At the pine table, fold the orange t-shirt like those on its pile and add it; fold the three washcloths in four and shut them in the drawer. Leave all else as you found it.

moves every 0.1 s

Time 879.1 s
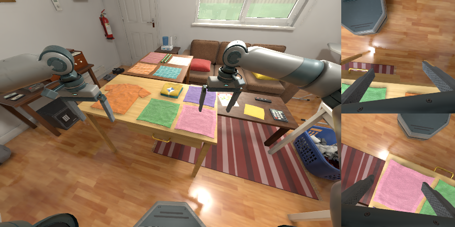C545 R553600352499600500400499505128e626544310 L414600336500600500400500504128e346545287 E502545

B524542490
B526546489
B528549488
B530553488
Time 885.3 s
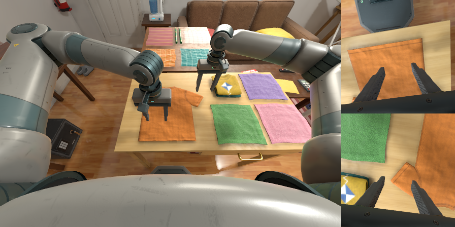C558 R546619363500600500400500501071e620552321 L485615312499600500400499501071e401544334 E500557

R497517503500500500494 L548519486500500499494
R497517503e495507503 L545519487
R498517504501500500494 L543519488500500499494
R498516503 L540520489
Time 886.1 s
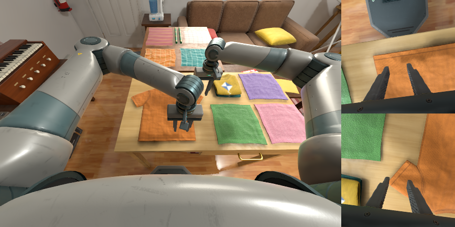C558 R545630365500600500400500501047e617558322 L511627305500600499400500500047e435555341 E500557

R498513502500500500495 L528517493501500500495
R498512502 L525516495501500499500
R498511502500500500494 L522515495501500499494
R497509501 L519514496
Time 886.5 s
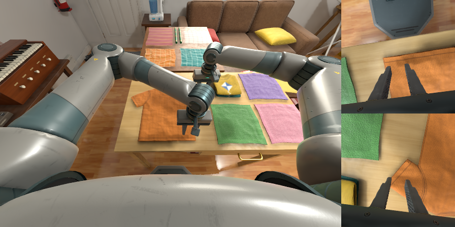C558 R544635366500600500400500501036e616560322 L521634303499600500400499500036e445560340 E500557

R498508501 L515512496
L510507497
R499502500 L505503498
hold
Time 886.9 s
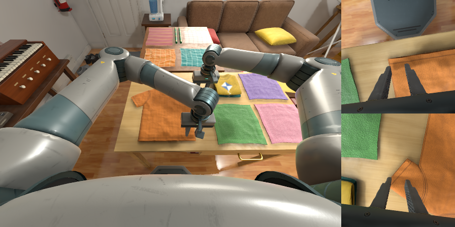C558 R544637367500600500400500501036e615562323 L525637303499600500400499500036e449562339 E500557

hold
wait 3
R499498498 L498499499
L498498499
hold
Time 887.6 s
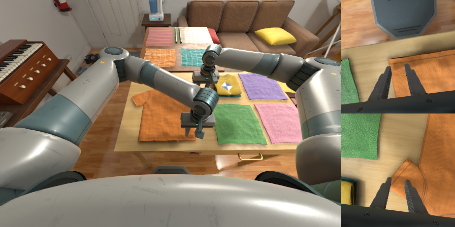C558 R544637367500600500400500501036e615562323 L525637303500600500400500500036e449562339 E500557

hold
L499499499
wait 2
R498501499 L499502499
R498504499 L499505498
R498508499 L499508498
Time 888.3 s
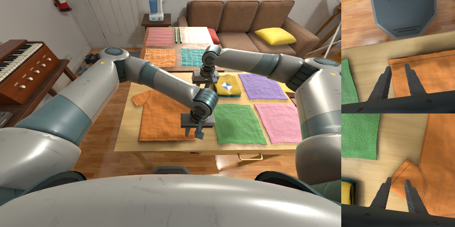C558 R543638367500600500400500501036e615562323 L524638302500600500400500500036e449563339 E500557

R499509499 L499510498
R499510499 L499510498
R498510499 L499510498
R498509499 L499509498
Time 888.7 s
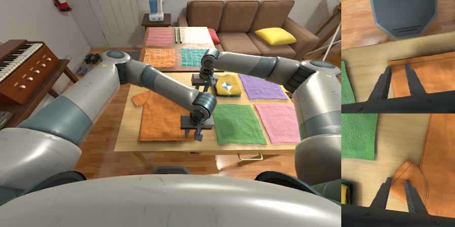C558 R543642366500600500400500501036e615564323 L524641302500600500400500500036e449565339 E500557

R498508499 L499508499
L499505499
hold
hold
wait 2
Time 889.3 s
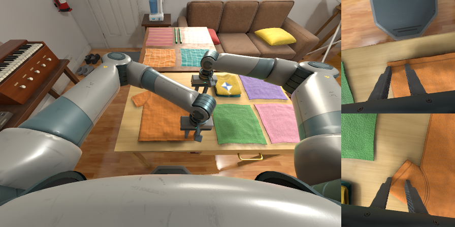C557 R543643367500600500400500501036e615565323 L524643302500600501400500500036e449566339 E500557

hold
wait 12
R497502499500500500492 L498501499499500500492
R496502499500500500490 L497501499499500500490
R495502499500500500494 L496501499500500500490
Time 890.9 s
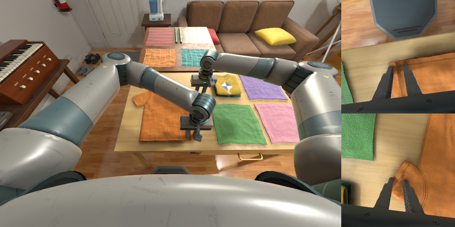C557 R543643367500600500400500501023e614565323 L524643302499600500400499500025e449566339 E500557

R495502499500500500490 L495501500500500499490
R495502499 L495501500
R495502499500500500494 L494501500500500500495
R494502499 L494501499
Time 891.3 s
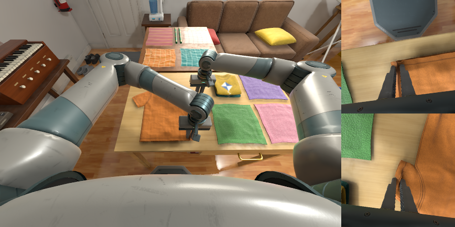C557 R541643367500600500400500501011e613565324 L523643302500600500400500501012e447567339 E500557

R495502499500500500495 L494501500500500500494
R495502499500500500495 L494501500500500500494
R495502499 L494501500
R495502499 L495501499
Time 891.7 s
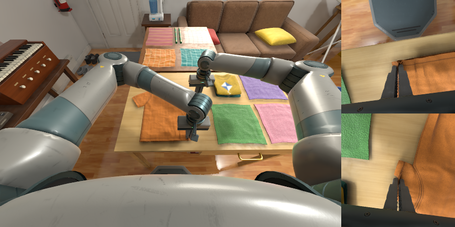C557 R540643367500600500400500501005e612565324 L521643302500600500400500501005e446566339 E500557

hold
L497501499500500500490
hold
hold
hold
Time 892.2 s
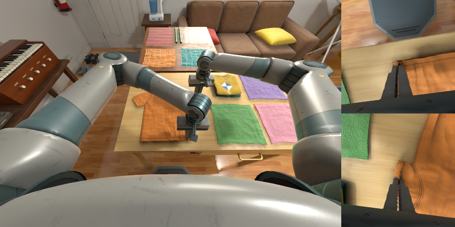C557 R539643367500600500400500501005e612565325 L521643302500600500400500501004e445567339 E500557

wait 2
R497497499500500499500e496495503 L498499500500500499500
R496492499500500497500 L498497500500500497500
R494487499500500495500 L497495500500500495500
R493484499500500494500 L496493499500500493500
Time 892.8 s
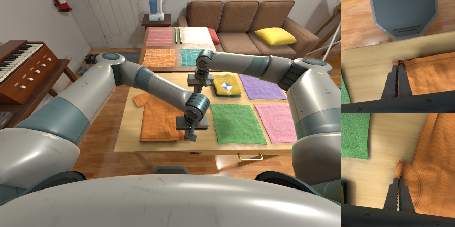C558 R538641367503600500400503501005e610563326 L521642302503600500400503501004e443567339 E500557

R492482499500500493500 L496492499500500493500
R490481499500500492500 L497492499500500492500
R487480499500500492500 L496492499500500492500
R485480499500500492500 L495491499500500492500
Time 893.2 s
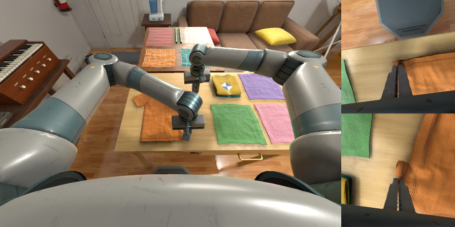C558 R536636367510599500401510501005e603559330 L520640302510599500401510501004e436567339 E500557

R483481498500500491500 L494491499500500492500
R481481499500500491500 L494491499500500491500e471500498
R478482499500500490500 L494491499500500490500
R476483499500500490500 L493492500500500490500
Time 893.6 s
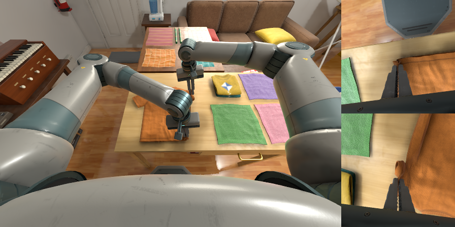C558 R530629367522598500402522501005e593555334 L518637302522598500402522501004e427567338 E500557

R474485499500500490500e456482513 L492492500500500490500
R473487498500500491500e454477512 L492493499500500490500
R472488499501500490500e451477510 L492494499500500490500
R471492498501500490500e449481508 L492495499500500490500
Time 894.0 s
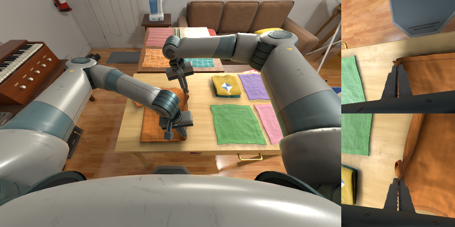C558 R521625366533594500406533501005e577548339 L516635302533594500406533500004e416570336 E500557

R471494499500500490500e445481506 L491496500500500490500
R471497499500500491500e445479503 L491496500500500490500
R471499499500500491500e444484501 L492498499500500490500
R472502499501500491500e445493499 L492499499500500490500
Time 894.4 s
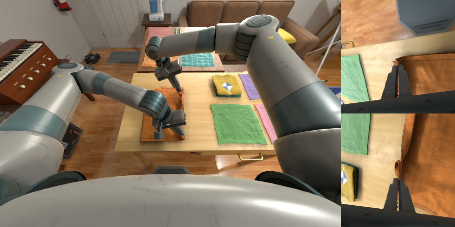C558 R511623366544590499410544501004e559541340 L513633302544590500410544501004e405573332 E500557

R474504499501499491500e446502498 L493500499500500490500
R475508499500499491500e449505495 L493501499500500491500
R477510499500500491500e447505493 L494502500500500491500
R480511499500500491500e451507491 L494503499500500491500
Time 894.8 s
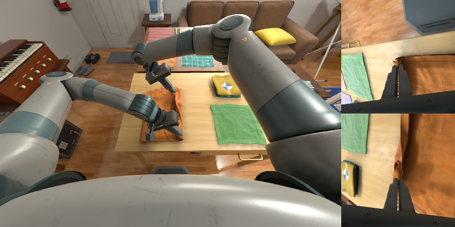C558 R502626366554584499416554500004e541542339 L510634303553585500415553500004e393578326 E500557

R482512499501500491500 L495504499500500491500
R484513499501500492500 L496504499500500491500
R486513499501500492500 L497504500500500492500
R489514499500500493500 L497505499500500492500
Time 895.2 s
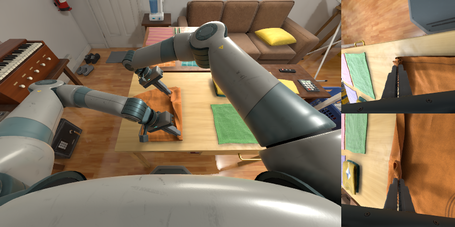C558 R496630367562578499422562501004e527545336 L509635303562579499421562500004e384582320 E500557

R491515498500499493500 L498505499501500493500
R493514499500499494500 L498505499500500493500
R494513499501499494500 L499505499500500494500
R496512500501500495500 L500504499500500494500
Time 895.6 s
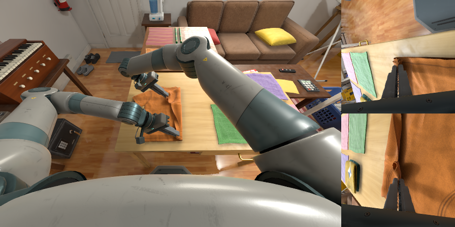C558 R493635366568574499426568500004e518553332 L508636303568574499426568500004e378585314 E500557

R498508499501500496500 L500503499
hold
R501500499
hold
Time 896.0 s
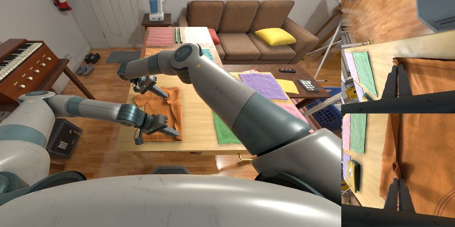C558 R492638366571571500429571501004e514556331 L507638303571571500429571501004e376587311 E500557

hold
L501499499
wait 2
R503499499 L503499499
hold
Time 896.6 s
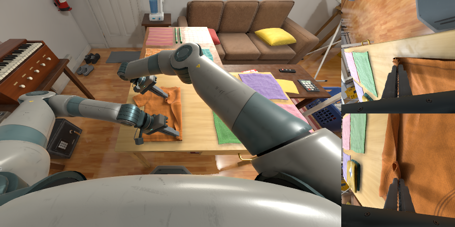C558 R492638367571571500429571501004e514556331 L508637303571571500429571501004e376587312 E500557

hold
hold
hold
R502498499499500503512 L502499498500500503512
R502498499499500506524 L503498499500500506524
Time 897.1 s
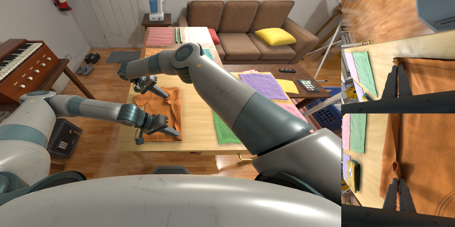C558 R493638367570571500429570501016e515556331 L508638303570571500429570500004e377587312 E500557

R503497499500500509500 L504497499500500509500
R503497498500500511500 L503496500500500510500
R504496499500500511500 L503496498500500510500
R502496499500500510500 L502497499500500510500
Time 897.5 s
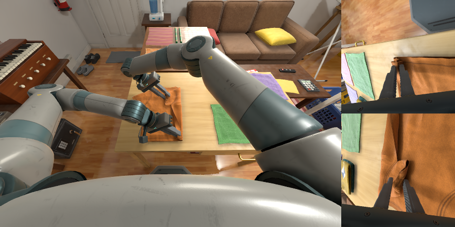C558 R493637366563578500422563500028e524551335 L509637303563578499422563500009e384584319 E500557

R498498499500500508500 L499498498500500508500
R494499499500500507500 L495499499500500507500e509485510
R490499499500501507500 L491500499500500507500e505485507
R487499499500501508500 L488500499501500508500
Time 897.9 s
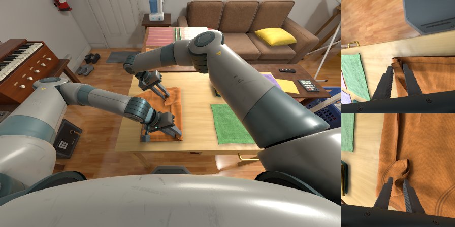C558 R491637367554584500416554500028e528550336 L507637303554584499416554500028e389580323 E500557

R485500498500500509500 L487500499501500509500
R484500499500500510500 L486500499500500510500
R483500499500500510500 L485500500500500510500
R483500499500500510500 L485500499500500510500
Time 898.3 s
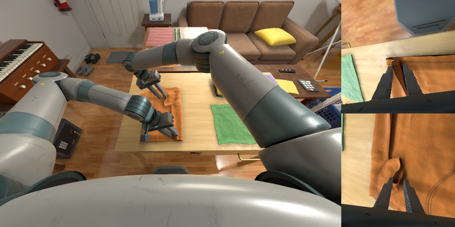C558 R486637367545589500411545501028e530550337 L502637303545589500411545500028e391576325 E500557

R483500499500500510500 L485500499500500510500
R482500499500500510500 L485500499500500511500
R483500499500500510500 L486500500500500510500
R485500499500500509500 L487500499500500509500
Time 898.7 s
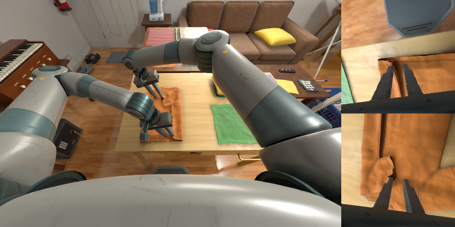C558 R480638367536593500407536501028e532550337 L497638303536593500407536501028e394571328 E500557

R487499499500500508500 L489500499500500508500
R489500499500500507500 L491499499500500507500
L494499499
R497499499
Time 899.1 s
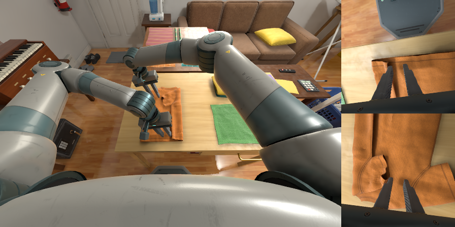C558 R475638367526596500404526501028e534551338 L493638303527596500404527500028e396568330 E500557

hold
hold
R501499499
hold
R496498499 L496499499500500502500
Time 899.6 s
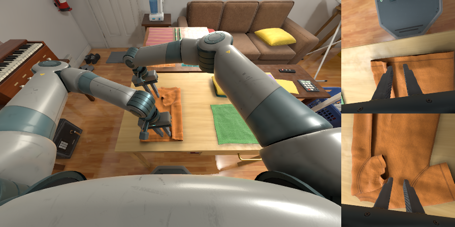C558 R475638367526597500403526501028e534551338 L493638303526597500403526500028e396568330 E500557

R486497499500500502500 L487498499498500506500
R475495498500500503500 L478496499497501509500e495483501
R469494498501500504500 L471495499497501511500e492478501
R466493498501500504500 L468495499497501511500
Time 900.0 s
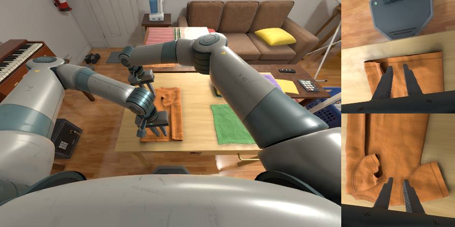C558 R468637366523597499403523501028e529551336 L486637303518598497402518500028e394564330 E500557

R465493498501500505500 L468496498496500511500
R466495497500500506500 L469497498496500511500
R468496498500500506500 L471498498496500512500
R472498498500500506500 L474499498497501510500
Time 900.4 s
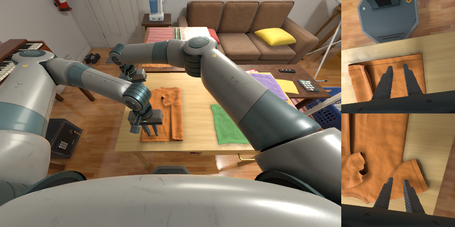C558 R456635366518598499402518501028e521552334 L475636302505600493400505500028e391558329 E500557

R475500498501500506500 L478500498
R479503498501500507500e490504497 L481503498
R483505498500500507500 L484505498
R487507498500500506500 L488507497
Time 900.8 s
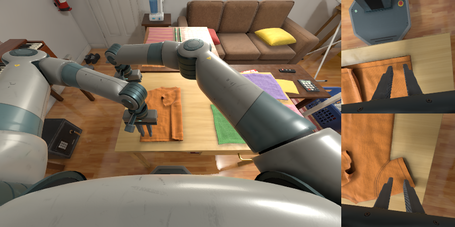C558 R448636366511599500401511501028e518553332 L468636302500600491400500501028e387557327 E500557

R491508498500500506500 L492508497
R494510498500500506500 L495509498
R496511499500500505500 L497510498
R498512499500500505503 L498511499500500500503
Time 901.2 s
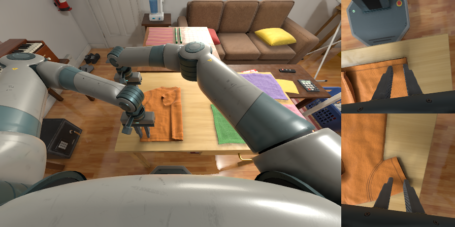C558 R445638366505600500400505501028e519555333 L466639302500600491400500501028e384560325 E500557

R499512499501500504500 L499511498
R500510499501500503500 L500508498
hold
R501502499500500501497 L501502499
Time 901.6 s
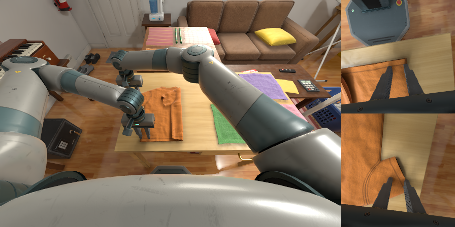C558 R445642366500600500400500501031e521558334 L465642302500600491400500501031e384562325 E500557

R502502499 L502502499500500500497
R504502499500500500495 L503502499500500500491
R505502499 L504502499
R507502499500500499493 L505502499500500501495
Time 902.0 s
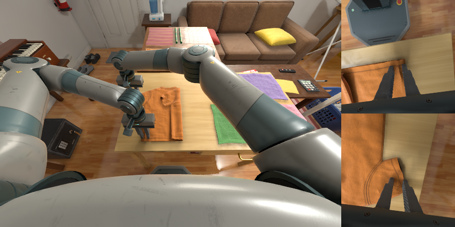C557 R445642366499600501400499501024e523558334 L466642302500600491400500501022e384562325 E500557

R507502499 L506502499
R508502499500500499494 L506502499500500500494
R508502499 L506502499
R507502499500500500495 L506502499500500500495
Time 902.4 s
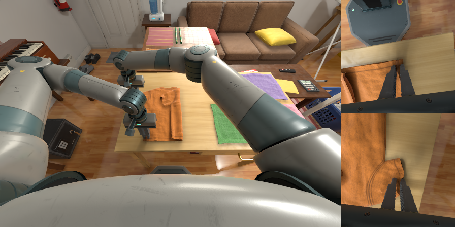C557 R446642366500600501400500501011e524558335 L467642302500600492400500501011e386562326 E500557

R506502499500500500495 L505502499499500500495
R505502500500500500495
hold
L502502499500500500500
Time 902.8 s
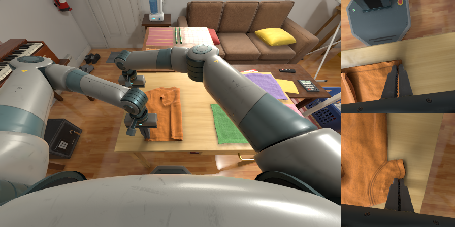C557 R447642366499600501400499501002e526558335 L468642302500600491400500501005e387562327 E500557

L502502499500500500490
R502502499500500499500
hold
hold
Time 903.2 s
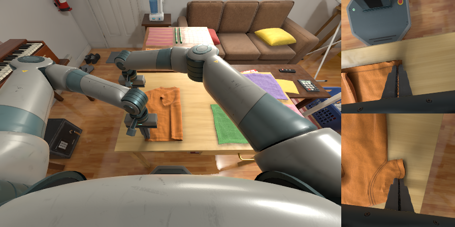C557 R447642366499600500400499501002e525558335 L468642302500600492400500501004e387562327 E500557

hold
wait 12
R504497500500500501500 L501500499500500502500
R505492499500500503500 L502498499500500504500
R507486499500500505500 L502496499500500506500
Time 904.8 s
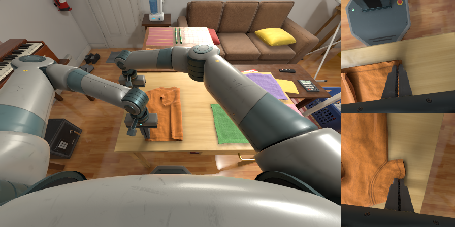C558 R448642366499600501400499501002e527557336 L468642302498600492400498501004e389562328 E500557

R508482499500500507500 L503494499500500507500e520491511
R510480499500500507500 L503492498500500507500e521489511
R511479499499500507500 L504492498501501507500
R514480499499500508500 L504492499501501508500
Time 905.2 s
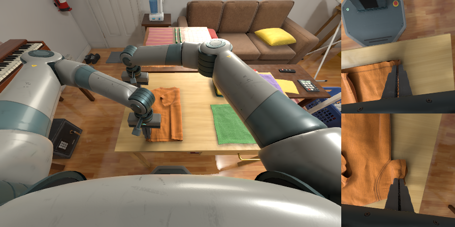C558 R451636365491600501400491501002e536555338 L469641301491599492400491501004e396560331 E500557

R516479499499500508500e536493506 L504491500501500508500
R519479499500500509500e539492506 L505491500500500509500
R521479499500500509500 L506491499500500509500
R523481498500500509500 L506492499500501509500
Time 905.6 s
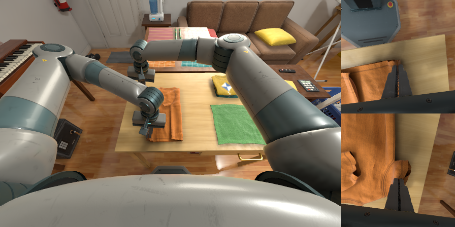C558 R456630365481598501402481501002e550552340 L470638301481598492402481501004e406557335 E500557

R525482499500500509500 L506492499501501510500
R528484499500500509500 L507493499501500510500
R529486499499500510500 L507493499501500510500
R530489498499500510500 L508494500500500510500
